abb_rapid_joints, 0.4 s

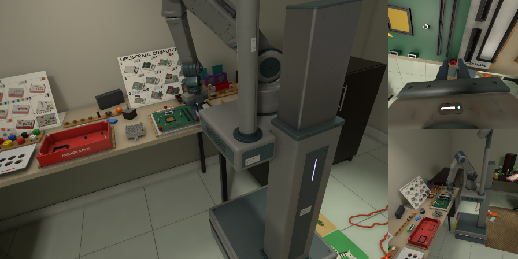R joints -71 38 -38 143 77 23 129, 302 197 46, 0 -1 -100, 24 -97 1, 24. Torso joints 538. Base. Camera -582 491 544, 82 -25 -52, -35 -93 -11
MoveAbsJ [-71.4,37.8,-38.2,143.1,77.3,23.2,129.5], vmax, fine, tool0;
g_MoveTo 24.3;
Set_torso [537.8];
Set_base [0.0,0.0,0.0];

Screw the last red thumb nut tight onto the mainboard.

MoveAbsJ [-72.0,30.5,-40.2,141.5,55.9,23.7,111.1], vmax, fine, tool0;
g_MoveTo 27.3;
